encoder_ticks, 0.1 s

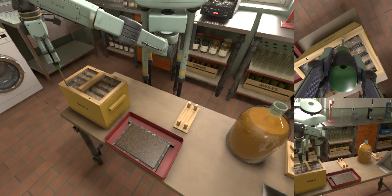R joints 24 122 82 52 67 115 152, 560 -468 372, 0 0 -100, -82 -57 0, 31. Torso joints 600. Base. Camera 1078 -5 686, -70 -9 -71, -12 99 -1
2318,3437,2982,2638,2815,3355,3780,31,600,0,0,2048

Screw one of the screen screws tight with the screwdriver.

2312,3450,3005,2642,2790,3342,3479,15,601,0,0,2048
